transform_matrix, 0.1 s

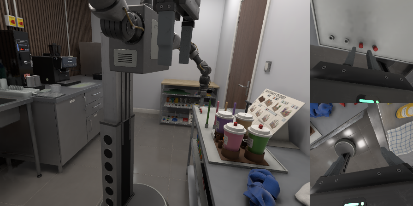R 371 -512 461, 0 0 -100, 0 -100 0, 110. L 293 640 79, -1 0 -100, 25 -97 0, 32. Base. Camera 462 -822 463, -37 89 -27, 92 39 5
right matrix: 1.000 0.000 0.000 0.371 0.000 -1.000 0.000 -0.512 0.000 0.000 -1.000 0.461; gripper: 0.110
left matrix: 0.967 0.254 -0.006 0.293 0.254 -0.967 -0.004 0.640 -0.006 0.002 -1.000 0.079; gripper: 0.032
base: 0.000 0.000 0.000

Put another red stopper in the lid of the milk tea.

left matrix: 0.967 0.255 -0.002 0.293 0.255 -0.967 0.000 0.641 -0.002 0.000 -1.000 0.073
